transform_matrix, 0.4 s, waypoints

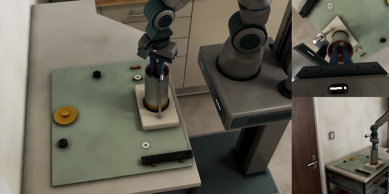R 382 77 201, 0 0 -100, 80 -60 0, 13. Base. Camera 580 893 1059, -13 -63 -76, -98 19 0
matrix: 0.600 0.800 -0.001 0.382 0.800 -0.600 -0.002 0.077 -0.002 0.000 -1.000 0.201; gripper: 0.013
base: 0.000 0.000 0.000

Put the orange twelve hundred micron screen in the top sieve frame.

matrix: 0.601 0.799 -0.001 0.382 0.799 -0.601 -0.003 0.077 -0.003 0.001 -1.000 0.201; gripper: 0.029
